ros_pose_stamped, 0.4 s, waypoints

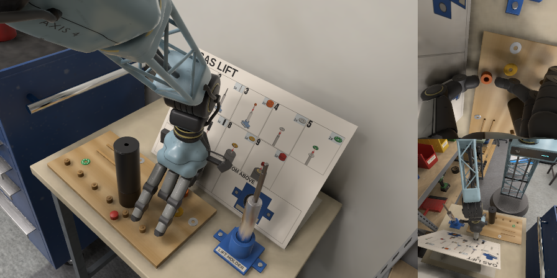R 779 -157 786, 0 1 -100, -97 -23 0, 29, tips 0 -28 158, 30 123 158, 0 25 160, -30 125 156. Camera 414 -522 1393, 58 49 -65, 71 -69 11
pose: {position: {x: 0.7790, y: -0.1568, z: 0.7862}, orientation: {x: -0.784, y: 0.620, z: 0.002, w: 0.003}}
gripper: {position: 0.0289}
thumb: {thumb_x: 0.0000, thumb_y: -0.0276, thumb_z: 0.1581}
index: {index_x: 0.0303, index_y: 0.1234, index_z: 0.1582}
middle: {middle_x: 0.0000, middle_y: 0.0246, middle_z: 0.1598}
ring: {ring_x: -0.0303, ring_y: 0.1252, ring_z: 0.1564}

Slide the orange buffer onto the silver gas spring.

pose: {position: {x: 0.7790, y: -0.1567, z: 0.7864}, orientation: {x: -0.784, y: 0.620, z: 0.002, w: 0.003}}
gripper: {position: 0.0191}
thumb: {thumb_x: 0.0000, thumb_y: -0.0226, thumb_z: 0.1581}
index: {index_x: 0.0303, index_y: 0.1249, index_z: 0.1572}
middle: {middle_x: 0.0000, middle_y: 0.0196, middle_z: 0.1598}
ring: {ring_x: -0.0303, ring_y: 0.1251, ring_z: 0.1565}
